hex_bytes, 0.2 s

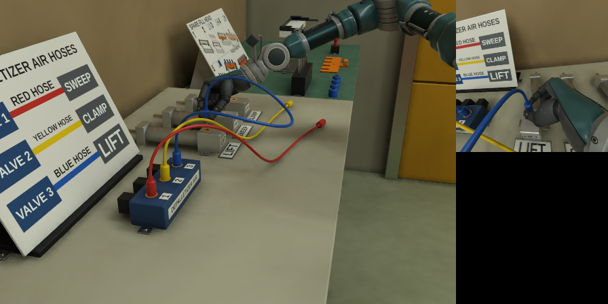R -54 393 1100, -36 68 -64, -88 -3 47, 5, tips 17 33 125, 16 60 125, 7 45 62, -10 43 56, -22 42 51. Base. Camera 1332, 0 41 91, 100 1 0

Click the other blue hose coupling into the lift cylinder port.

7F37F48048147F7813FFF800800800800800800800800800800800800800800800800800800
